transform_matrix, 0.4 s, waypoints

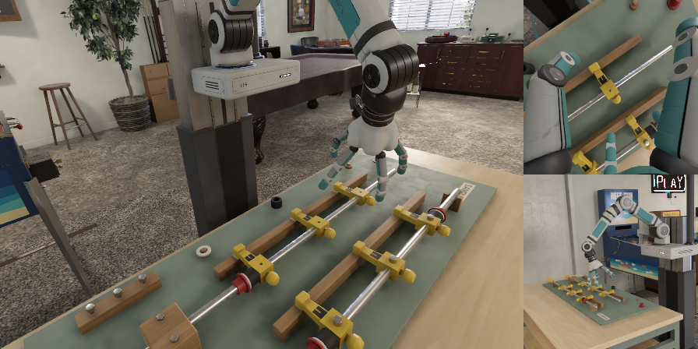R 571 -29 137, -24 28 -93, 97 8 -23, 150, tips 0 -80 147, 112 -36 129, 50 68 147, -49 69 147, -112 -37 129. Base. Camera 865 -600 452, -67 58 -47, 67 74 -6
matrix: -0.010 0.971 -0.241 0.571 0.958 0.079 0.276 -0.029 0.287 -0.228 -0.930 0.137; gripper: 0.150; thumb: 0.000 -0.080 0.147; index: 0.112 -0.036 0.129; middle: 0.050 0.068 0.147; ring: -0.049 0.069 0.147; little: -0.112 -0.037 0.129
base: 0.000 0.000 0.000

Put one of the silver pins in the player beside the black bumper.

matrix: -0.012 0.979 -0.203 0.551 0.969 0.062 0.239 -0.097 0.246 -0.194 -0.950 0.131; gripper: 0.124; thumb: 0.000 -0.071 0.147; middle: 0.040 0.055 0.147; ring: -0.039 0.055 0.147
